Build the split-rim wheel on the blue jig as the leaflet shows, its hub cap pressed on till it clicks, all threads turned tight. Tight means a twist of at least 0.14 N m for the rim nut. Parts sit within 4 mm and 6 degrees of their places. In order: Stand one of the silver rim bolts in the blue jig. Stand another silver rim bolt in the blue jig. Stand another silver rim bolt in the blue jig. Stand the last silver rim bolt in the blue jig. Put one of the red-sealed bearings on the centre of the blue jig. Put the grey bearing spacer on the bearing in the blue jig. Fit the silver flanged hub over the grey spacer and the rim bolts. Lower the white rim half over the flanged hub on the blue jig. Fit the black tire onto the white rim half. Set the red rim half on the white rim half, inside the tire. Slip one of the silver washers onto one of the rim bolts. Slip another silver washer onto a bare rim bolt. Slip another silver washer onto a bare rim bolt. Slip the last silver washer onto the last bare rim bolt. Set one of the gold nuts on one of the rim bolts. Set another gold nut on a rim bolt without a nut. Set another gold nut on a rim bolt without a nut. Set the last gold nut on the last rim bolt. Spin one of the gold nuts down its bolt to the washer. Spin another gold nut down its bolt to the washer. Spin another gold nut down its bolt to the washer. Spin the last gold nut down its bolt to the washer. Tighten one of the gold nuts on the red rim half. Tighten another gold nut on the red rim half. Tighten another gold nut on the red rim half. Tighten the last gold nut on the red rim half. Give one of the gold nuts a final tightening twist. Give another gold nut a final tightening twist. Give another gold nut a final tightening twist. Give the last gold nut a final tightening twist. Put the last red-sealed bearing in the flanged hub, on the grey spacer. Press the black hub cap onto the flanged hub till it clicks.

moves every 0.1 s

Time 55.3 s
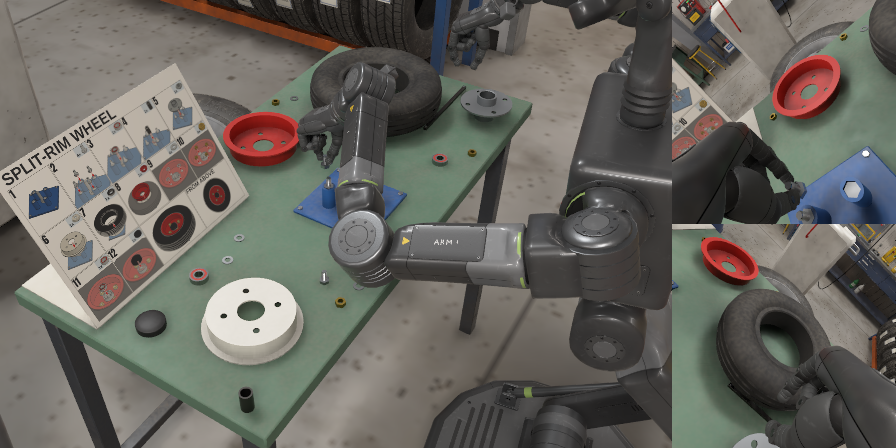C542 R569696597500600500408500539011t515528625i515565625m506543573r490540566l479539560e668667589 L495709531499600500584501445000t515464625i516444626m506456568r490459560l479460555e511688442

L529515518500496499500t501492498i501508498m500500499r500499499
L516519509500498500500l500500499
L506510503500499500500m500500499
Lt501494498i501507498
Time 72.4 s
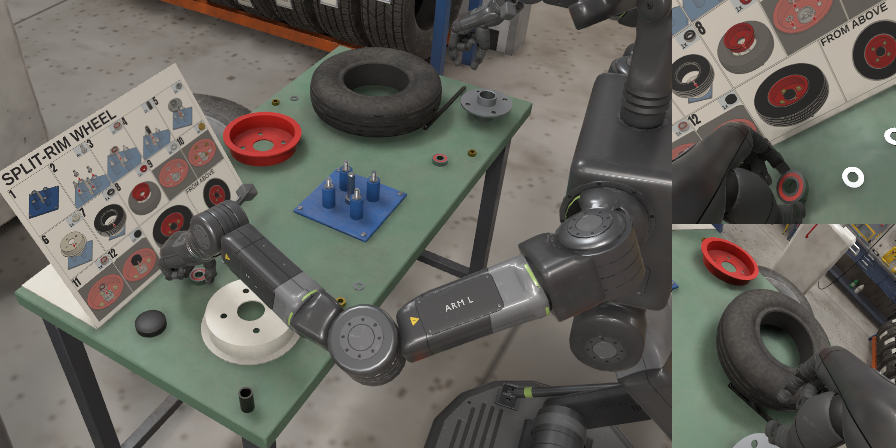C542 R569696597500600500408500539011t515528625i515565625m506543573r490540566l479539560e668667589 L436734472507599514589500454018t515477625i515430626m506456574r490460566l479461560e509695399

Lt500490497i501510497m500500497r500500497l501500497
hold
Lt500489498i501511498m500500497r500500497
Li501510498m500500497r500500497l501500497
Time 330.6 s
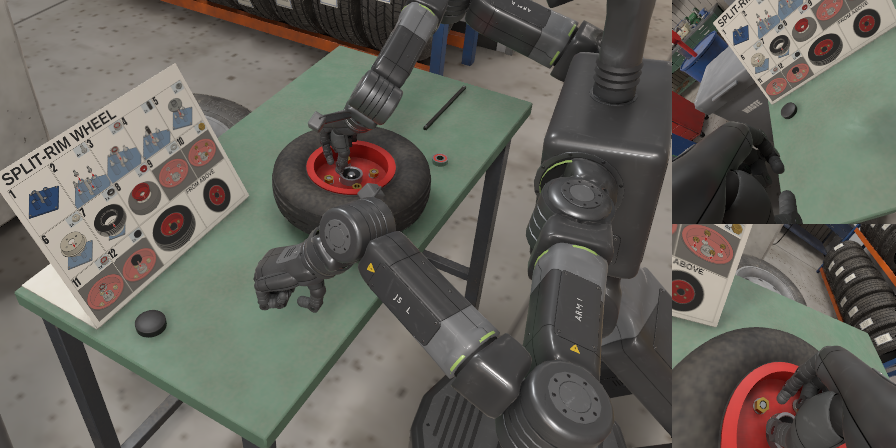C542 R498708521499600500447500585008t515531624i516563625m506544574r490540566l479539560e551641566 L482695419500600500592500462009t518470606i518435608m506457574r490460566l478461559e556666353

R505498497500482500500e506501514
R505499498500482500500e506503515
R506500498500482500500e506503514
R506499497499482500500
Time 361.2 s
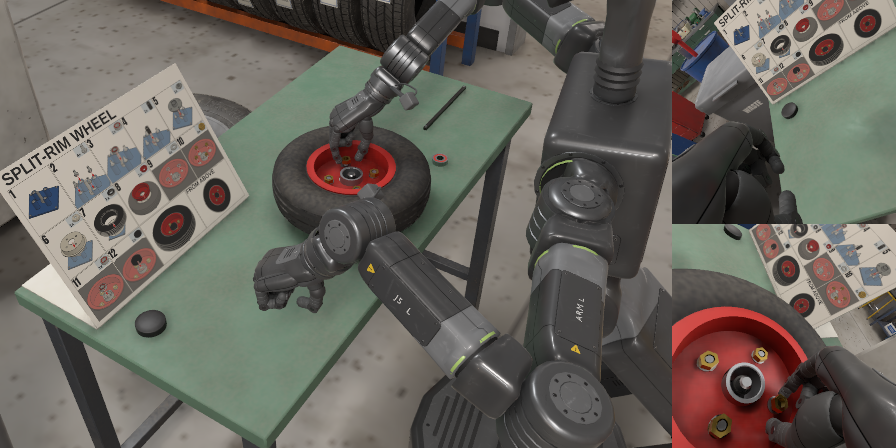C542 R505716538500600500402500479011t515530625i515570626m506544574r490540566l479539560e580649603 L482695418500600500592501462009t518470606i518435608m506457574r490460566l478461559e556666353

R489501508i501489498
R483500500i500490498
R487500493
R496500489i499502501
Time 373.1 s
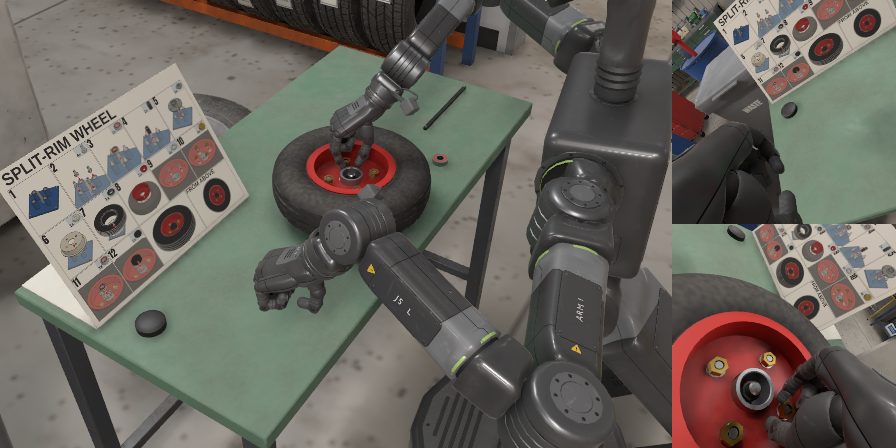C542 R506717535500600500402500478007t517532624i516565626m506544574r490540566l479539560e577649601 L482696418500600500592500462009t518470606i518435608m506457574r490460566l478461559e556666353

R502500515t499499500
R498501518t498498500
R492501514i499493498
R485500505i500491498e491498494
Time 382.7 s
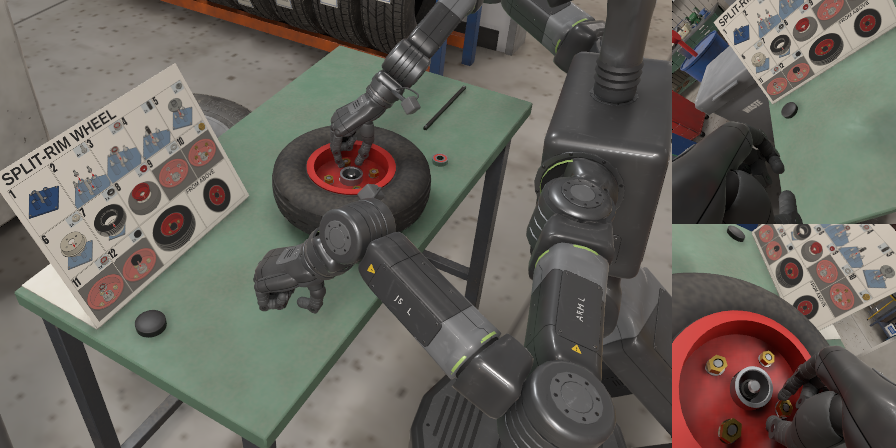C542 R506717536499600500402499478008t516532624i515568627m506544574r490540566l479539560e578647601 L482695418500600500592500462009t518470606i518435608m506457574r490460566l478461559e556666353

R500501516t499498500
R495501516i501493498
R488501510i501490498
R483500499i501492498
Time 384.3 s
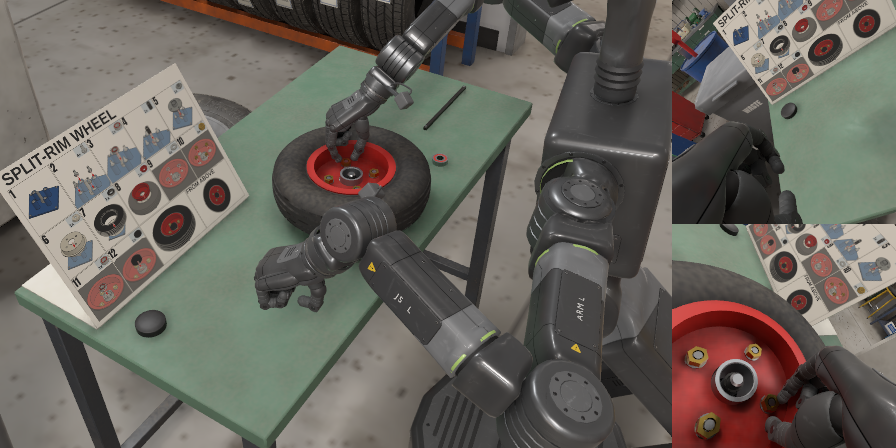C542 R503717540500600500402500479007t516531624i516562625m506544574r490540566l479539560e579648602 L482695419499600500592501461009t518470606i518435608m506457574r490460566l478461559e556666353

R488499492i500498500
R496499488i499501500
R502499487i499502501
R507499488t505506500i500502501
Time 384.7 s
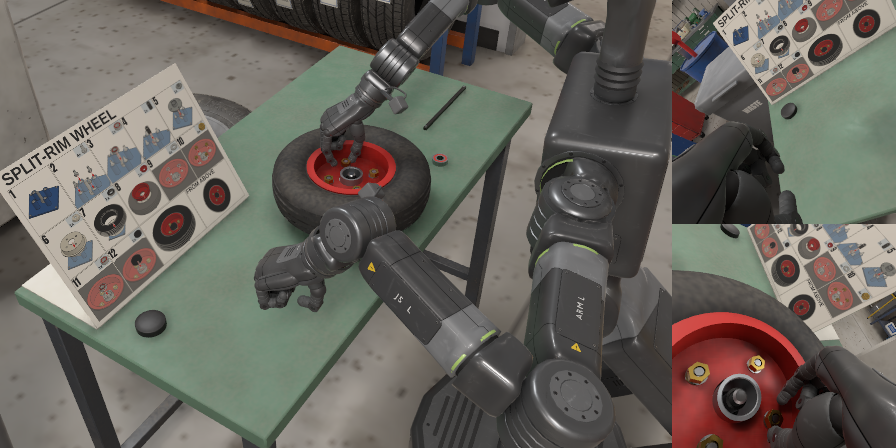C542 R501717536500600501402500479013t510525625i515562625m506544574r490540566l479539560e575647599 L482695419500600500592500461009t518470606i518435608m506457574r490460566l478461559e556666353

R514499494t506508499
R518499501t507509499
R513499509t502504500
R505500513t499499500
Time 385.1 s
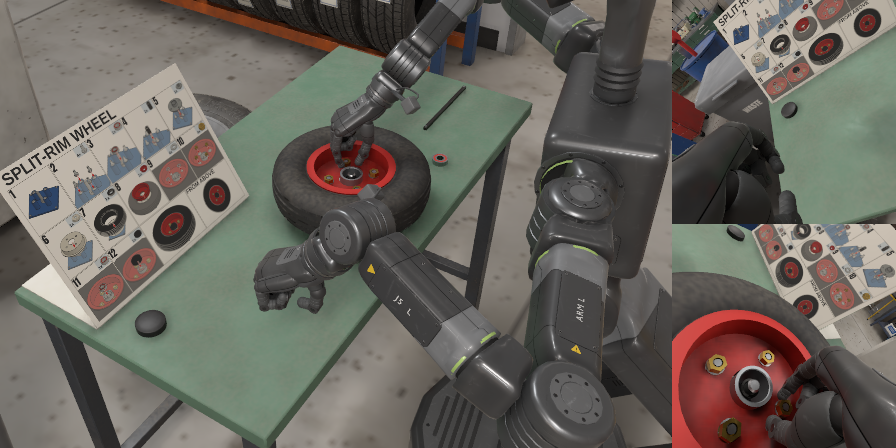C542 R506717536499600500402499478008t517533624i516568627m506544574r490540566l479539560e578647601 L482696418500600500592500462009t518470606i518435608m506457574r490460566l478461559e556666353

R499500515
R495500515i500492498
R488500509i499490497
R484500499i500492498
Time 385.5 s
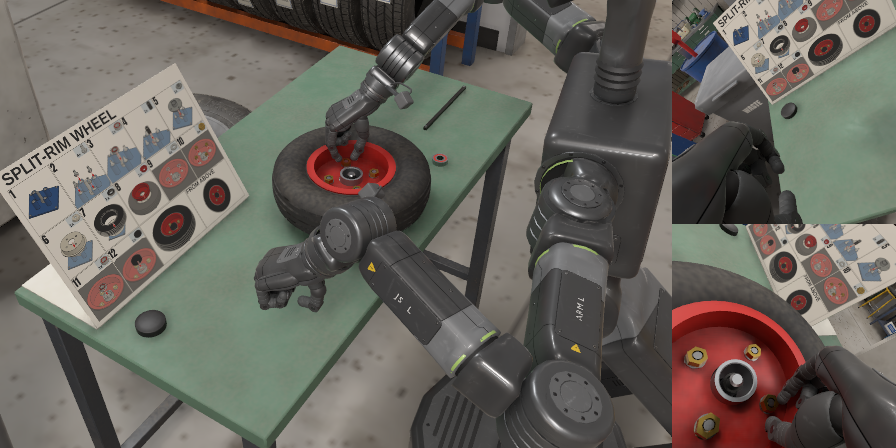C542 R502717540500600500402500479006t516531624i515561625m506544574r490540566l479539560e579648602 L482695419499600500592501461009t518470606i518435608m506457574r490460566l478461559e556666353

R488500492t498499500i500498499
R497499489i499502501
R506499494
R511499498t504505500
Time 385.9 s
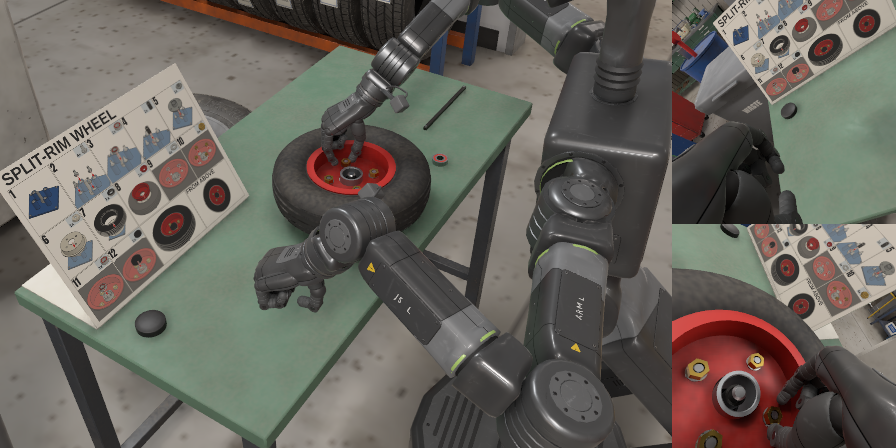C542 R502717537500600500402500479010t513528625i515563625m506544574r490540566l479539560e576648600 L482695419500600500592500461009t518470606i518435608m506457574r490460566l478461559e556666353

R508499501t504506500i500501500
R504499501
Rt501501500
hold
hold
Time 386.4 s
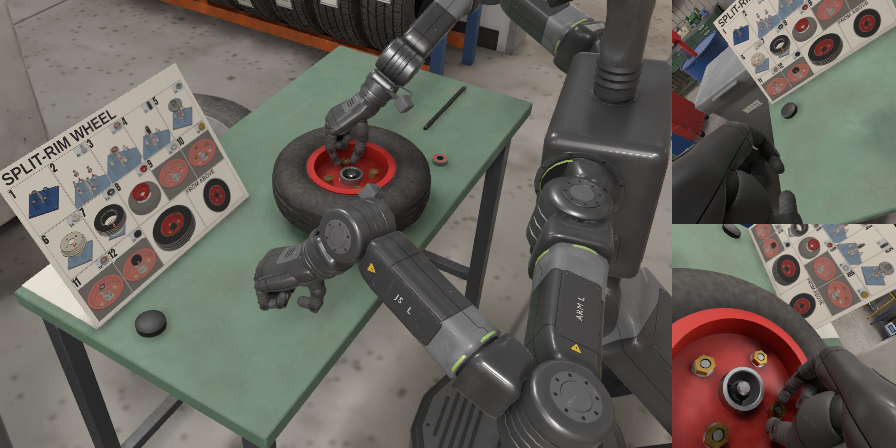C542 R503717537500600500402500479007t515531625i515564625m506544574r490540566l479539560e577648601 L482695419500600500592500462009t518470606i518435608m506457574r490460566l478461559e556666353

R500493499500502500500t500499499
R499482497500505500500
R497479496500509500500e495486492
R497486495500515500500t500499500e491486489
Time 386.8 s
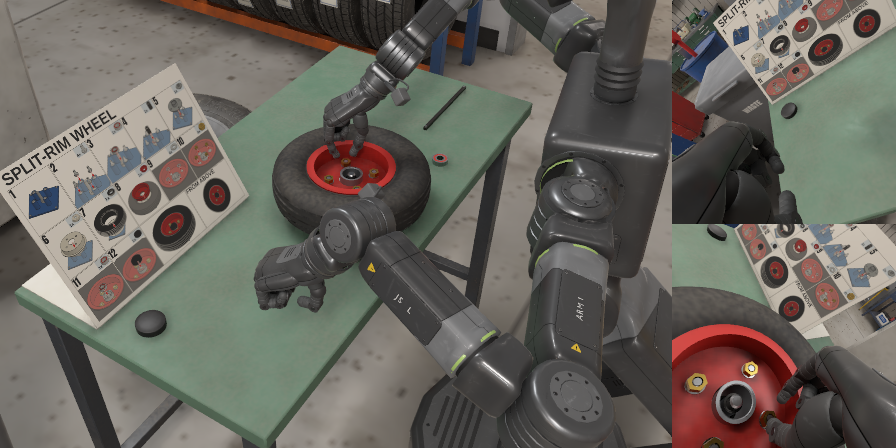C542 R502711536500600500401500488008t515530624i515563625m506544574r490540566l479539560e576645599 L482695419500600500592501461009t518470606i518435608m506457574r490460566l478461559e556666353

R497494495500518500500
R497497495500520500500
R496497494500520500500
R496497493500520500500i500501500
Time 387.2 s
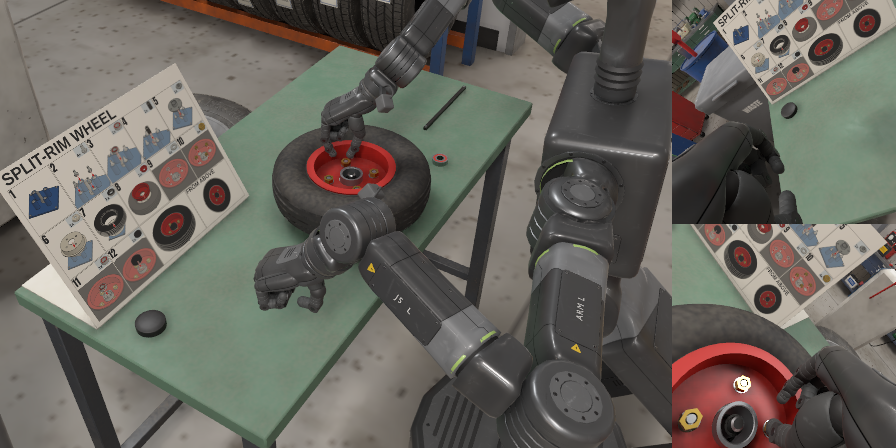C542 R501710533500600500401500517008t515530624i515563625m506544574r490540566l479539560e571642593 L482695419500600500592500462009t518470606i518435608m506457574r490460566l478461559e556666353

R496498493500520500500
R496498493500520500500
R497498493500519500500
R497497493500519500500
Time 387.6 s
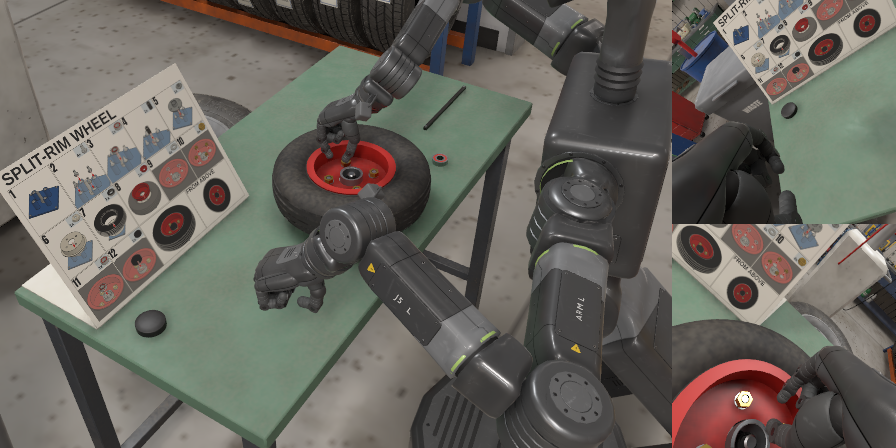C542 R499709530500600500410500544009t515530624i515564625m506544574r490540566l479539560e563640585 L482695419500600500592500462009t518470606i518435608m506457574r490460566l478461559e556666353

R496497493501520500500
R496498493501520500500t500499500i500501500
R496498494500520500500
R497498494500519500500
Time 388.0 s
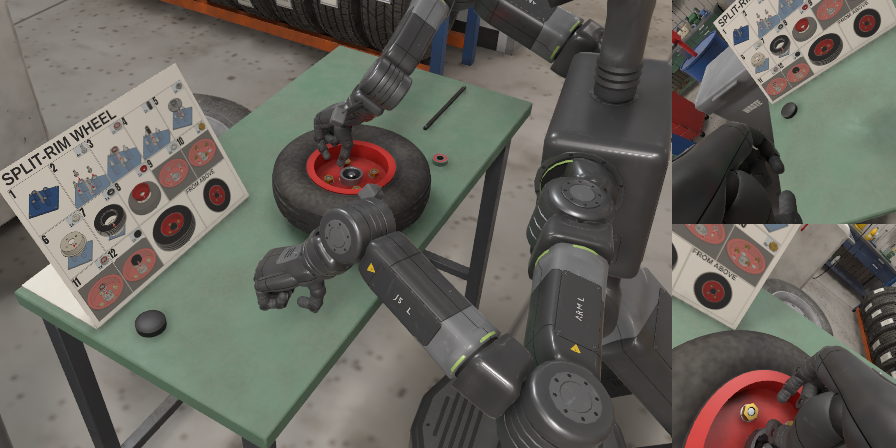C542 R497709527500600500427500568010t515529624i516564625m506544574r490540566l479539560e557639576 L482695419500600500592500462009t518470606i518435608m506457574r490460566l478461559e556666353

R497499495500519500500
R497501495500519500500e488501478
R497507495500516500500e489503480
R498515495500511500500
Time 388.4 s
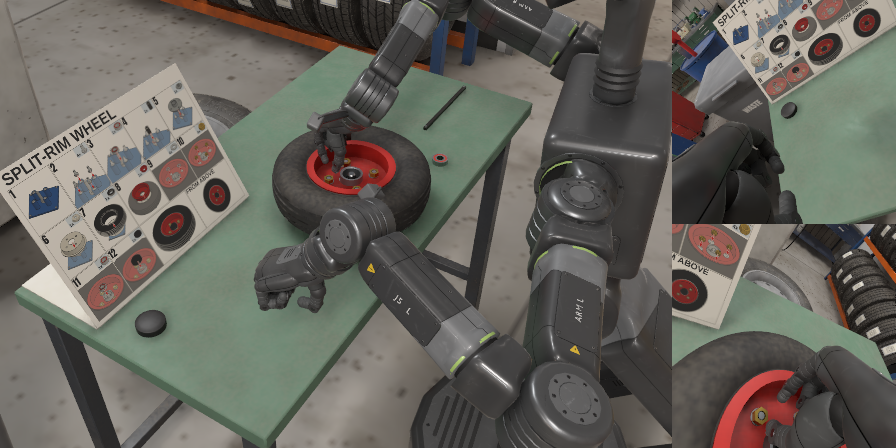C542 R495711524500600500446500584010t515529624i516564625m506544574r490540566l479539560e552640568 L482695419500600500592500462009t518470606i518435608m506457574r490460566l478461559e556667353

R499515497500506500500
R500509500
R500501501
R501499501500500500500
R501499500
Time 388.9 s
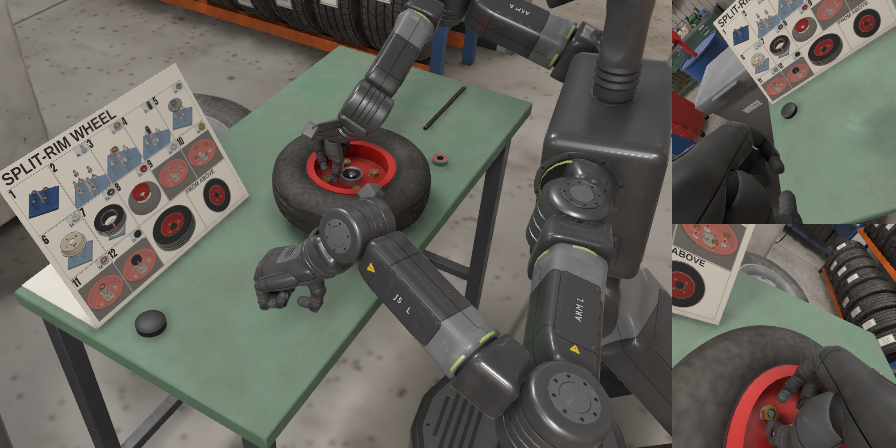C542 R495714524500600500449500586010t515529624i516564625m506544574r490540566l479539560e550643565 L482695419500600500592500462009t518470606i518435608m506457574r490460566l478461559e556666353

R501499500500499500500
R500500499500497500500
R500501499500495500500
R500504500
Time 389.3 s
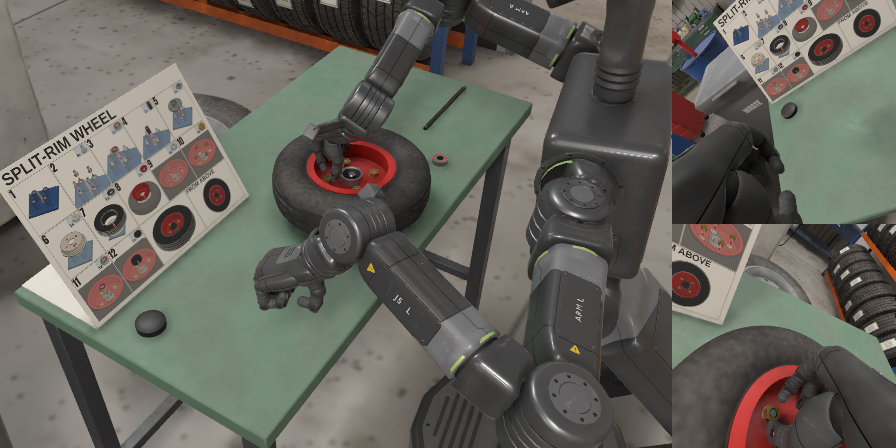C542 R495715523500600500446500584010t515529624i516564625m506544574r490540566l479539560e550643565 L482695419500600500592500462009t518470606i518435608m506457574r490460566l478461559e556666353

R501506501
R501506501
R501505500
hold
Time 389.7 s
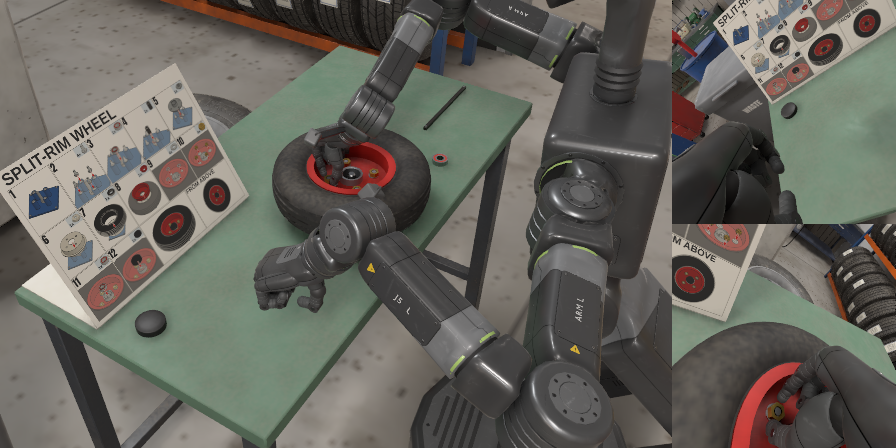C542 R495717523500600500445500583010t515529624i516564625m506544574r490540566l479539560e550644565 L482695419500600500592500462009t518470606i518435608m506457574r490460566l478461559e556666353

hold
hold
Rt500504500i500496500
hold
Ri500495500
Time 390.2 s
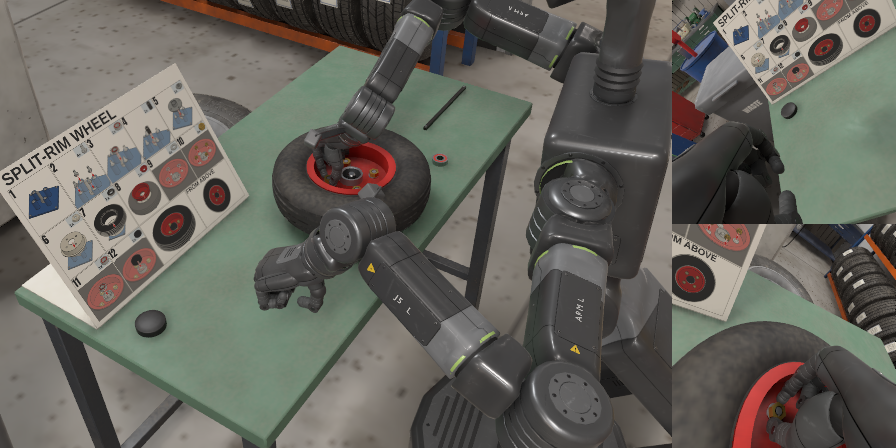C542 R495717523500600501445500583006t515531624i516562626m506544574r490540566l479539560e550644565 L482695419500600500592500462009t518470606i518435608m506457574r490460566l478461559e556666353

Rt500498500i500495500
R501500501t500501500i500498500
Rt502517495i503483494m500500498r500500498l500500498
Rt504532487i506470485m500500497r500500497
Rt505539480i508463477m500500497r500500497l501500497
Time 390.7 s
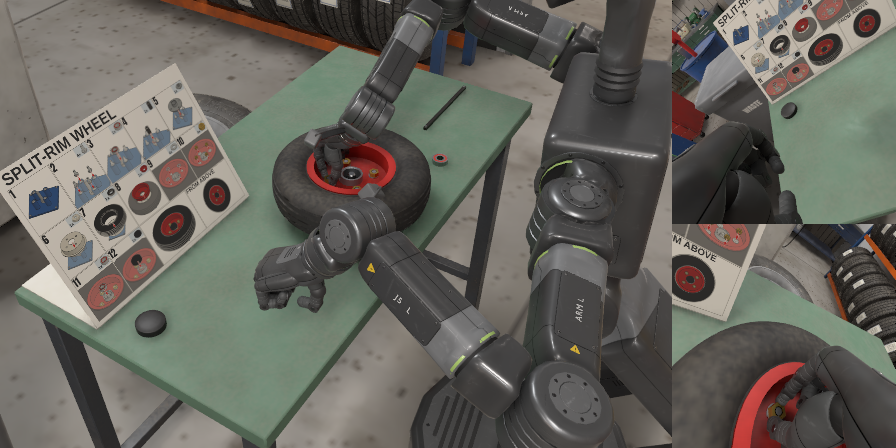C542 R495717523500600501445500583003t515533624i516559625m506544572r490540564l479539558e550644565 L482695419500600500592500462009t518470606i518435608m506457574r490460566l478461559e556666353

Ri508464478m500500497r500500497
Rt505538480i508463478m500500497r500500497l501501498
Rm500500497r500500497l500500498
Rm500500497r500500497l500500498
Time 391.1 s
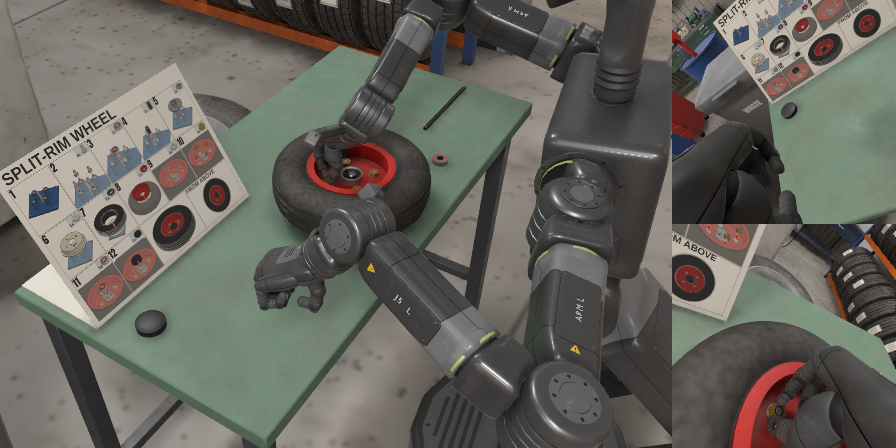C542 R495717523500600501445500583003t515534624i516559625m506544568r490540560l479540555e550644565 L482695419500600500592500462009t518470606i518435608m506457574r490460566l478461559e556666353

hold
R501500501500501500500m500500497r500501497l500501498
R501500501500507500500
R501500500500514500500t505538480m500500497l500501498
R501500500500518500500
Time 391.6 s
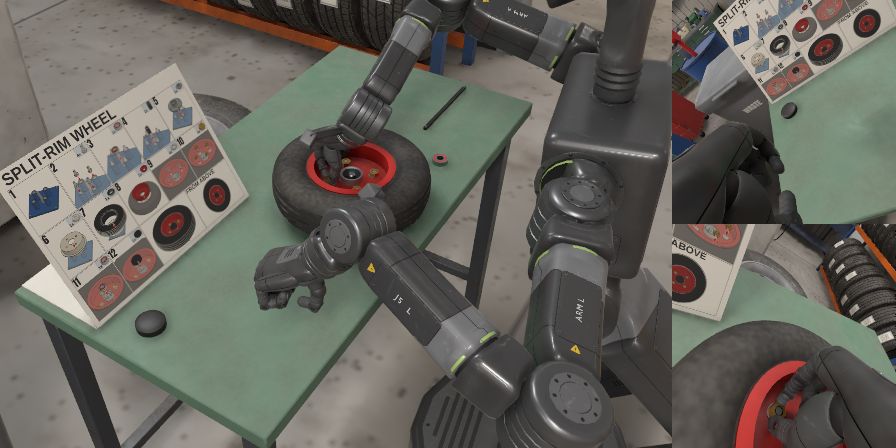C542 R495717523500600501453500588003t514534624i516559625m507544565r490541557l479541553e549645563 L482695419500600500592500462009t518470606i518435608m506457574r490460566l478461559e556666353

R502500501500518500500m500501498r499501499l500501498
R502500501499518500500
R502500501499518500500e494512491
R503500501500518500500t510538480r500502499e493519492
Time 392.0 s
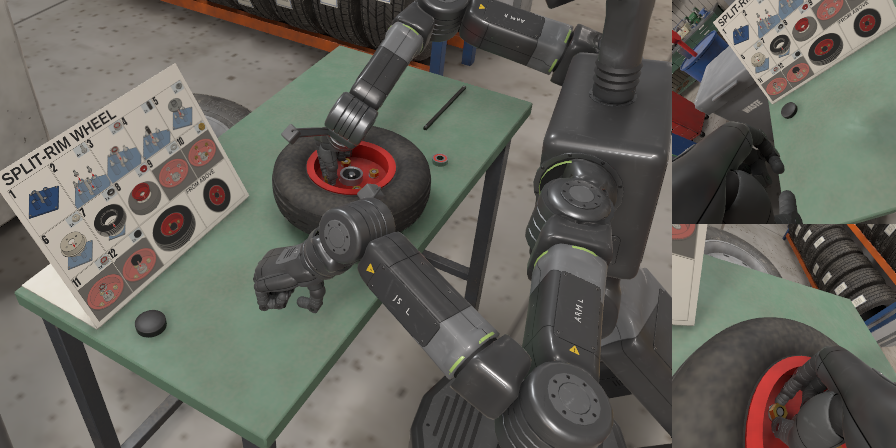C542 R494717523500600500474500597003t510534623i517558625m507545563r490542556l478542551e546648559 L482696419500600500592500462009t518470606i518435608m506457574r490460566l478461559e556666353

R503500501500519500500e493521492
R504500500500519499500t513538480e494519491
R504500500500519499500e495515490
R504500500500518499500e496512490
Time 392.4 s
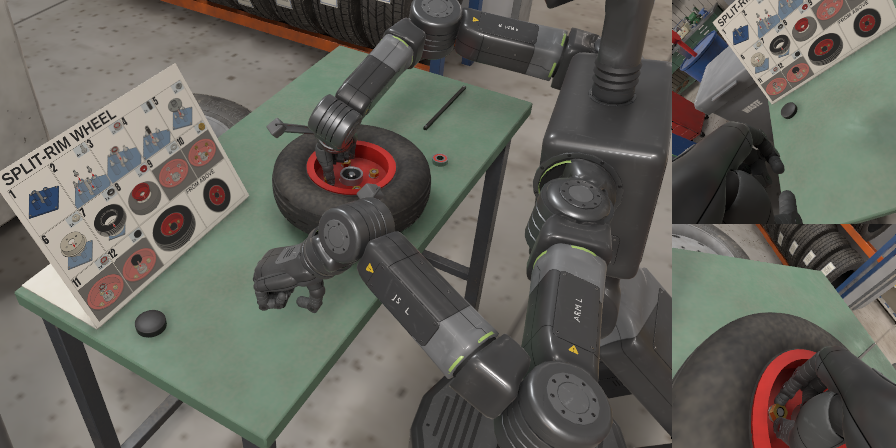C542 R494717523500600500504500600002t508534623i517558625m507545563r490543556l478542551e544655556 L482696419500600500592500462009t518470606i518435608m506457574r490460566l478461559e556666353

R504500500500518500500t516538480i507464479
R504500500499518500500
R504499499499517499500e497502488
R503499499500513499500t517539479i507465479e498500489
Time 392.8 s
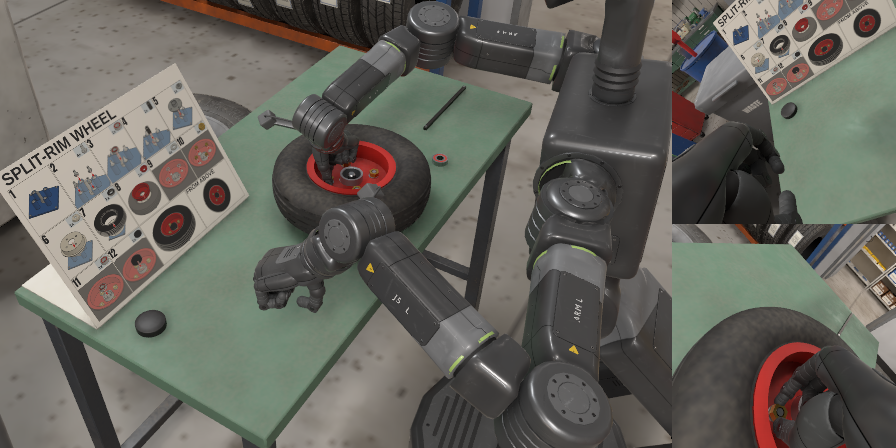C542 R494717524500600500529500596002t509534623i517558625m507545563r490543556l478542551e543657552 L482695419500600500592500462009t518470606i518435608m506457574r490460566l478461559e556666353

R503499499500509500500
R503499499500507500500e499500494
R503499499499506500500
R503499499499506500500t518539478e499497494
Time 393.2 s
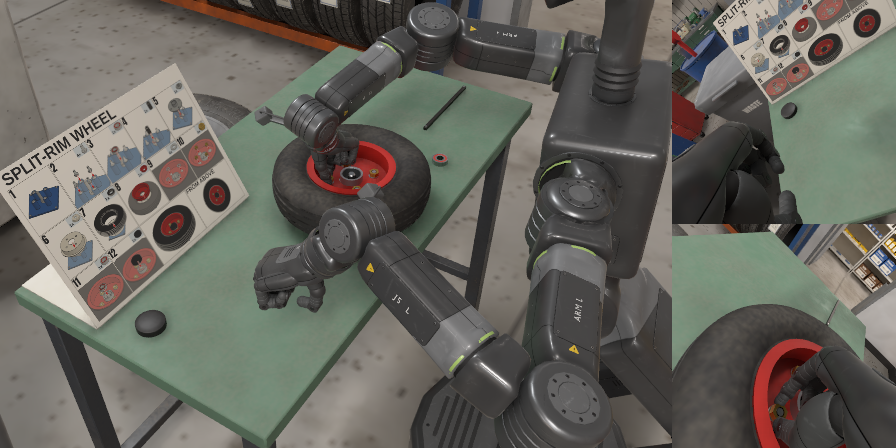C542 R494717524500600501538499592002t509534623i517558625m507545563r490543556l478542551e542657550 L482695419500600500592500462009t518470606i518435608m506457574r490460566l478461559e556667353

R503499499499506500500
R503499499500506500500
R503500499500507499500e499500493
R503499499499507499500t518540478i507465480
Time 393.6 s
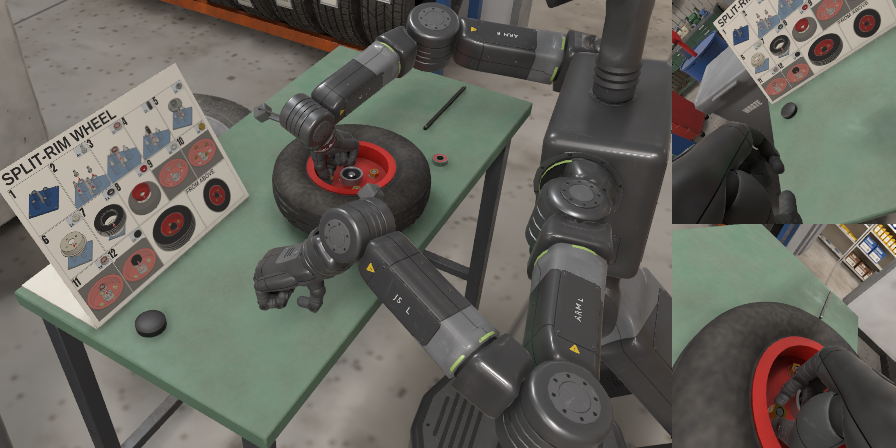C542 R495717524500600501547499588003t510534623i517558625m507545563r490543556l478542551e542656548 L482696419500600500592500462009t518470606i518435608m506457574r490460566l478461559e556666353

R503499499499506500500
R503500499499506500500e499499495
R503500499500507500500t519540477
R502499498500507500500
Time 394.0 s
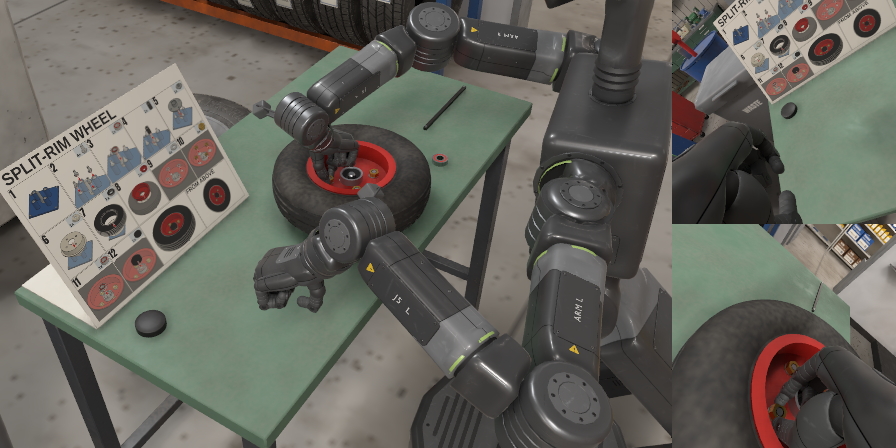C542 R495717523500600501555499584003t511534623i517558625m507545563r490543556l478542551e542656547 L482695419500600500592500462009t518470606i518435608m506457574r490460566l478461559e556667353

R501499500500500500500
hold
hold
hold
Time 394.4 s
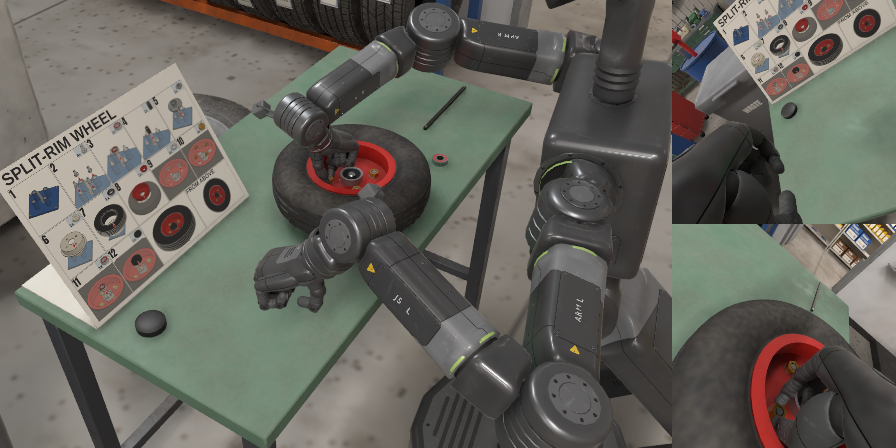C542 R495717523500600501554499584003t512534624i517558625m507545563r490543556l478542551e542656547 L482695419500600500592500462009t518470606i518435608m506457574r490460566l478461559e556667353

hold
R502499500499505500500
R503500500499509501500
R503500500499511501500e499498495
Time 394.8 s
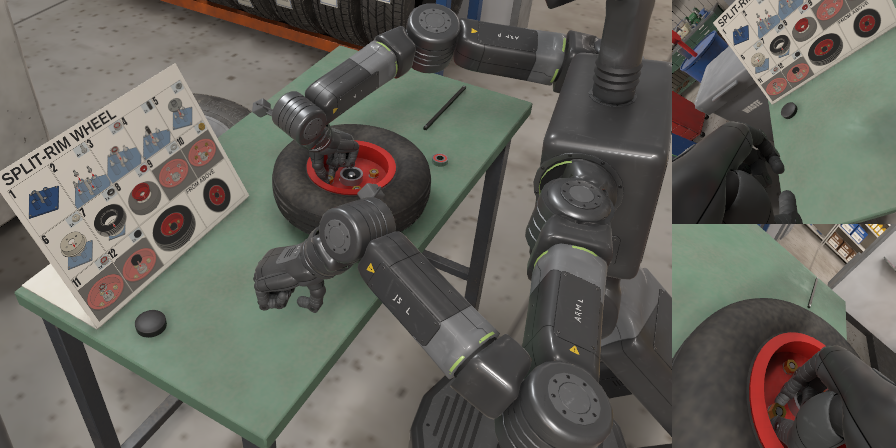C542 R495717523500600501559500581003t512534624i517558625m507545563r490543556l478542551e542656547 L482695419500600500592500462009t518470606i518435608m506457574r490460566l478461559e556667353

R503500499499510500500
R502500499499507500500
hold
hold
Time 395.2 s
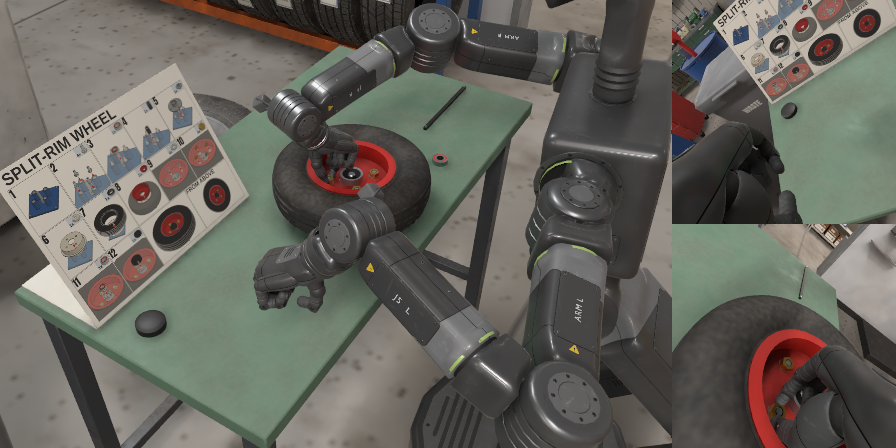C542 R495717523499600500566500575003t512534624i517558625m507545563r490543556l478542551e542656546 L482695419500600500592500462009t518470606i518435608m506457574r490460566l478461559e556666353

R502500500500493500500
R502500500500486500500t514531486i504473487e501501506
R502500500500489500500t505511497i501490497
Rt498500500i500501500
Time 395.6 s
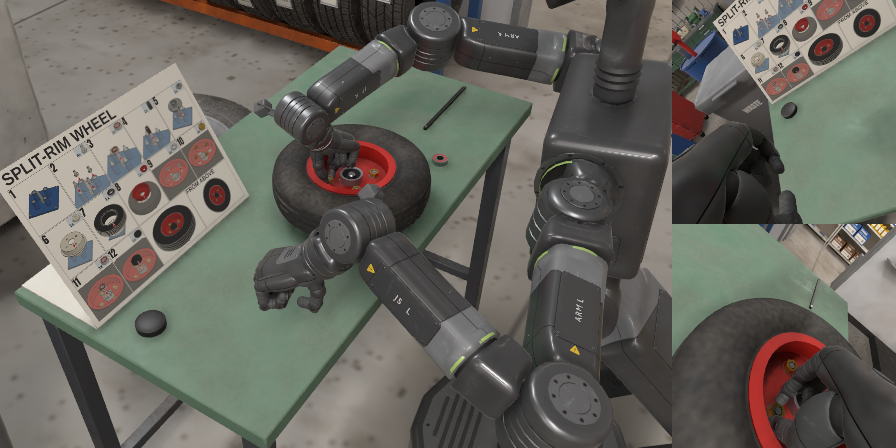C542 R495717523499600500555500583004t515533624i517559625m507545563r490543556l478542551e542656547 L482696419500600500592500462009t518470606i518435608m506457574r490460566l478461559e556667353

Rt497499500
Rt498499499i499502499
Rt499498499i499502500
Rt500495500i499504500m500500502r500499501l500499501
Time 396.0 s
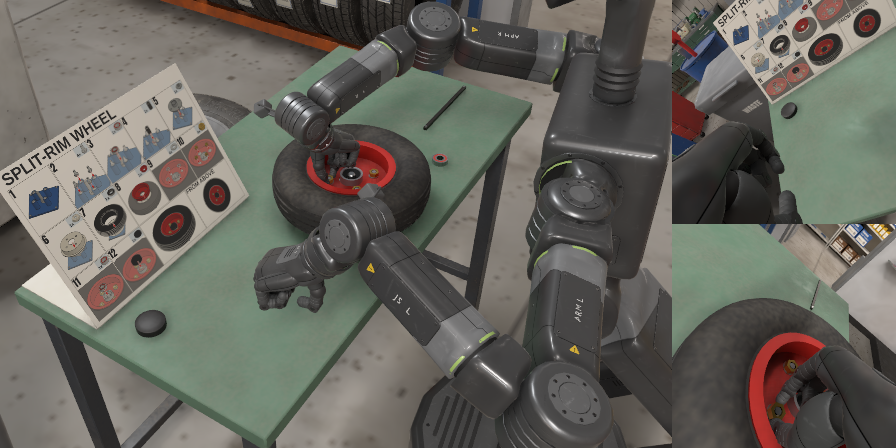C542 R495717523500600500555500583007t512531624i516561625m507545563r490543556l478542551e542656548 L482695419500600500592500462009t518470606i518435608m506457574r490460566l478461559e556667353

Rt501495500i499505500m500501504r500499502
Rt503496501i499506501m500500505r500498506l500499504
Rt503496501i499505501m500498507r500499504l501499503
Rt503497501i499502500m500498508r500499508l501498507
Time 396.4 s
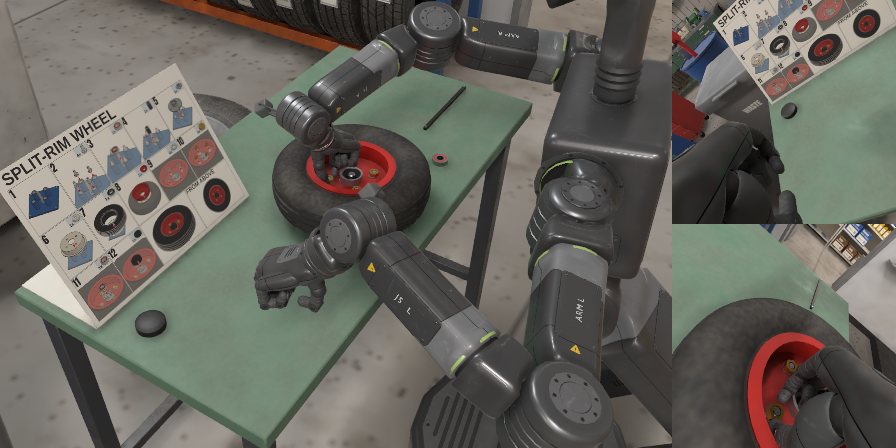C542 R495717523499600500555500583009t513530624i516565625m507545569r490541560l478540554e542656548 L482695419500600500592501462009t518470606i518435608m506457574r490460566l478461559e556667353

Rt502502500i500498500m500499505r500499505l501499505
Rt502507499i501493499m500500499r500500501l500500502
Rt502508498i501492498r500500497l501500497
R500497502t501505499i500496499m500500497l501500497
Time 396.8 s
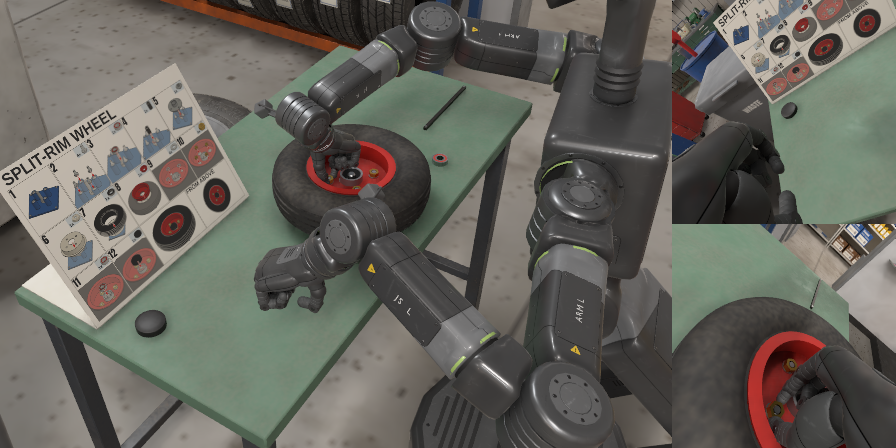C542 R495717523499600500555500583005t514533624i516562625m507543571r490541563l479539557e542656548 L482695419500600500592500462009t518470606i518435608m506457574r490460566l478461559e556667353

R500492502500498500500m500500497r500500497
R500490502500494500500t501499501i500502501m500500497l500501498
R501493502500489500500t501498501m500500499r500501500l500501500e502496505
R501498501500484500500t500494501i499504501m499500502r500500502l500500502e501501507
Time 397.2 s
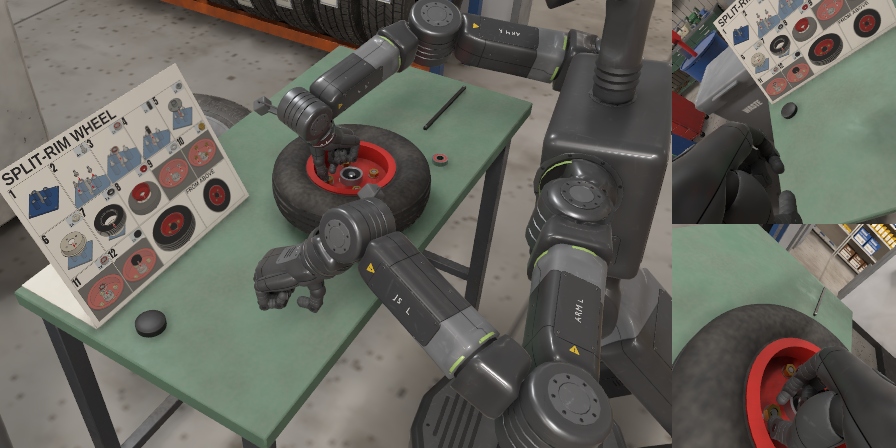C542 R495715523500600500548500588005t515533624i516563625m507544568r490541561l479540555e542654549 L482695419500600500592500462009t518470606i518435608m506457574r490460566l478461559e556667353

R501499501500482500500t500496500
R501499500500485500500m500500502r500500502e501500506
Rm500500502r500500502l500500502
R501499500500498500500m500500502r500500502
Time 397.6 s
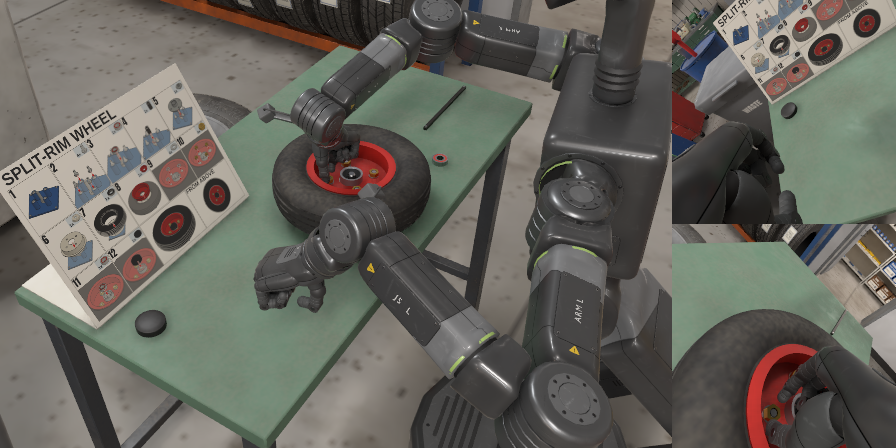C542 R495715523500600500530500596010t515529624i515565626m506543571r490541564l479539557e543654552 L482695419500600500592500462009t518470606i518435608m506457574r490460566l478461559e556667353

R501499501m500500502r500500502l500500502
Rm500500502
R501499501m500500502
R501499500
hold
R502499500500494500500
